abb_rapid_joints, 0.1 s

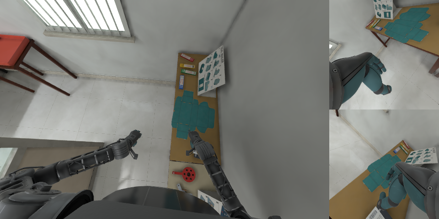R joints -32 22 -20 124 -1 -61 18, 268 -169 1003, -20 -4 -98, 96 21 -20, 26, tips 16 19 106, 16 75 107, 6 44 75, -10 40 66. L joints -14 58 -51 129 -2 -61 53, 225 204 1013, -19 14 -97, -93 28 23, 46, tips 15 -16 124, 21 -76 125, 4 -77 126, -13 -78 122. Torso joints 672. Base. Head 6 72. Camera 212 6 1808, 31 3 -95, 11 -99 0
T_ROB_R: MoveAbsJ [-32.4,21.9,-20.2,123.6,-1.4,-61.5,18.2], vmax, fine, tool0;
T_ROB_R: g_MoveTo 25.8;
T_ROB_R: Set_thumb [15.8,18.8,106.1];
T_ROB_R: Set_index [16.3,75.2,107.5];
T_ROB_R: Set_middle [5.9,43.9,74.7];
T_ROB_R: Set_ring [-10.0,40.1,66.5];
T_ROB_L: MoveAbsJ [-14.0,57.8,-50.9,129.4,-2.5,-61.2,53.2], vmax, fine, tool0;
T_ROB_L: g_MoveTo 45.6;
T_ROB_L: Set_thumb [15.2,-15.8,124.3];
T_ROB_L: Set_index [20.9,-76.2,125.5];
T_ROB_L: Set_middle [4.1,-76.5,125.5];
T_ROB_L: Set_ring [-12.5,-77.9,121.6];
Set_torso [672.3];
Set_base [0.0,0.0,0.0];
Set_head [6.3,71.7];

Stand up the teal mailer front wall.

T_ROB_R: MoveAbsJ [-32.3,21.9,-20.1,123.6,-1.3,-61.5,18.2], vmax, fine, tool0;
T_ROB_R: Set_thumb [15.7,18.7,106.0];
T_ROB_R: Set_index [16.3,75.7,107.6];
T_ROB_R: Set_middle [5.9,43.9,74.1];
T_ROB_R: Set_ring [-10.2,40.1,66.2];
T_ROB_L: MoveAbsJ [-13.8,57.7,-50.9,129.3,-2.4,-61.2,53.2], vmax, fine, tool0;
T_ROB_L: g_MoveTo 45.9;
T_ROB_L: Set_thumb [15.1,-15.9,124.4];
T_ROB_L: Set_index [20.9,-76.9,125.5];
T_ROB_L: Set_middle [4.1,-76.6,125.5];
T_ROB_L: Set_ring [-12.6,-78.4,121.5];
Set_base [1.6,0.0,-0.3];
Set_head [6.3,73.8];
